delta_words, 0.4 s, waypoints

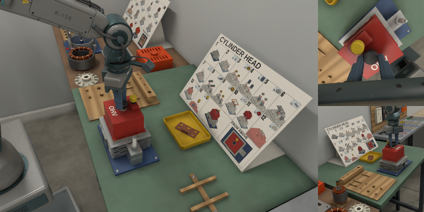R -91 481 562, 1 100 0, -19 0 -98, 28. Base. Camera 1454, 3 66 75, 100 -5 0

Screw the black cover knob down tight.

R right 1 ccw 4 open 15 B500500500
